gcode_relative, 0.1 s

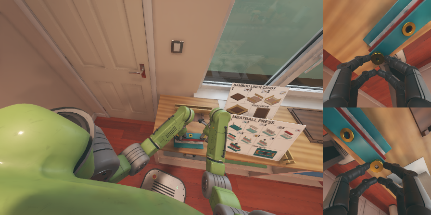R 462 -158 905, -3 -7 -100, 92 -40 0, 28, tips 19 -23 147, 18 22 146, -18 7 142, -18 -7 142. L 400 34 906, -7 4 -100, -48 -88 0, 28, tips 19 23 147, 18 -22 147, -18 -7 142, -18 7 142. Base. Camera 101 27 1623, 55 22 -81, 37 -93 0

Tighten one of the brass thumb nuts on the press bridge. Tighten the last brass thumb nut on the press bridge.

T1 G91 G1 X3.8 Y0.1 Z-0.1 A0.0 B0.0 C11.5 S35.6
T1 M100 (thumb) 0.0 -5.0 -1.0
T1 M100 (index) 0.0 4.6 0.0
T1 M100 (middle) 0.0 6.3 1.0
T1 M100 (ring) 0.0 -6.3 1.0
T2 G91 G1 X-0.5 Y-3.6 Z0.2 A0.0 B0.0 C12.9 S35.7
T2 M100 (thumb) 0.0 4.2 0.0
T2 M100 (index) 0.0 -4.0 0.0
T2 M100 (middle) 0.0 -6.3 1.0
T2 M100 (ring) 0.0 6.3 1.1
